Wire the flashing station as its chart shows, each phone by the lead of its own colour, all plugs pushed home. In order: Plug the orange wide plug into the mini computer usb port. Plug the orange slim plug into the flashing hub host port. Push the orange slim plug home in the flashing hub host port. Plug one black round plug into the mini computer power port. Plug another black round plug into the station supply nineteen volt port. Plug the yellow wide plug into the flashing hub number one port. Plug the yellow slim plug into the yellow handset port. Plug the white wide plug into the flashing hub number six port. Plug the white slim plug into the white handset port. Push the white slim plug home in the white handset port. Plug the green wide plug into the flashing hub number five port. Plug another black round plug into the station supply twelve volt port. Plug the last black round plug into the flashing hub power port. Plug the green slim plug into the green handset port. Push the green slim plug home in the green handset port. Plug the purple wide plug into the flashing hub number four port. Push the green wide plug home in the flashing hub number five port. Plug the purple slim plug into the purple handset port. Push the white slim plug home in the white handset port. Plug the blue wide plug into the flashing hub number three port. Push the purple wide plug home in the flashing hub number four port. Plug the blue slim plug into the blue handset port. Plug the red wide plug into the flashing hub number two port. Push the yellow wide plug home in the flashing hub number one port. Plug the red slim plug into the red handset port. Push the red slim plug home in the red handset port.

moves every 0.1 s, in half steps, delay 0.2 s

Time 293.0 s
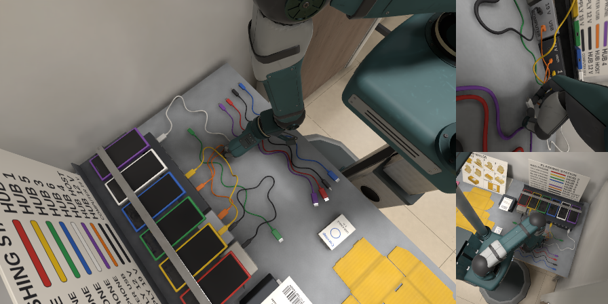C571 R492680311466587537426499432002t517535605i518560607m506544567e513546311

R507502492470536478500
R505502493469538481500i500498500
R502502492470540482500
R501502493468542483500t500502500
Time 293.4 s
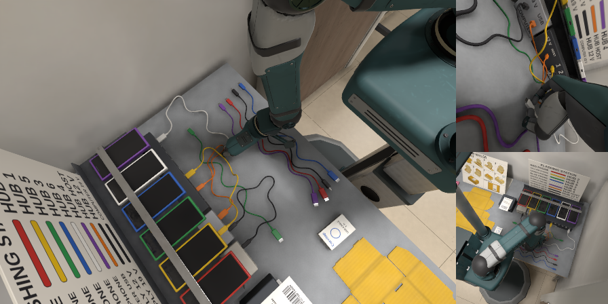C571 R494681310480594528416499445002t517534605i518559607m506544565e514543312

R501502493468544488500i500498500
R499502494468544492500t501502500
R500502496469544494500m500500501
R500502496468544495500
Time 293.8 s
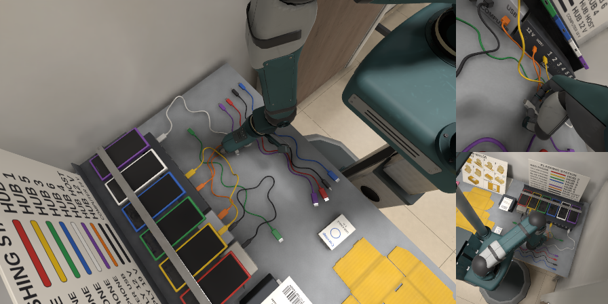C571 R494681308496599510404499472002t517534606i518559607m506544565e514541313

R500500496467544498500
R500502496467542502500
R501502497466542505500
R504502498467540507500
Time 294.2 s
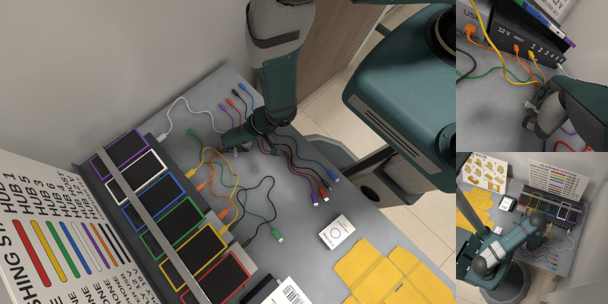C571 R495681305499599488400500503002t517534606i518559608m506544566e514542313

R504502498466538509500m500500501
R505504497464538513500i500497499
R505504497463536516500t500502499
R508504498462534518500
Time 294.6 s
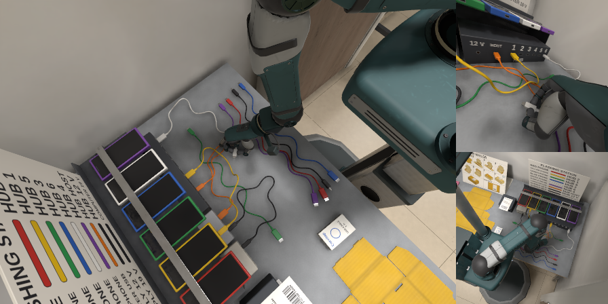C571 R494681304490594469404499528002t518534606i518559608m506544566e513547314

R509506495461530521500m500500499
R509506495459526525500
R511508494460524527500
R511508496463518527500
